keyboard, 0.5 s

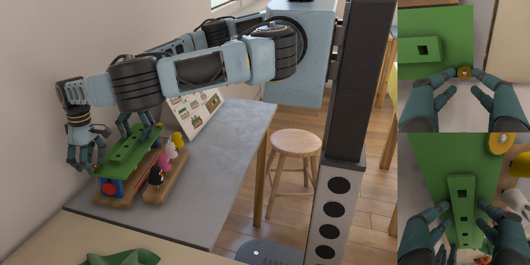R -221 506 945, -7 97 -23, 96 0 -29, 47, tips 18 -32 131, 19 32 131, -19 31 131, -19 -32 131. L -326 511 784, 0 100 0, -31 0 -95, 27, tips 19 21 131, 19 -22 131, -19 -21 131, -19 21 131. Base. Camera 631, -1 47 88, 100 3 0

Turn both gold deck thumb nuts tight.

L> d1 e1 x27 thumb 0 -28 -21 index 0 43 -38 middle 0 41 -34 ring 0 -42 -34
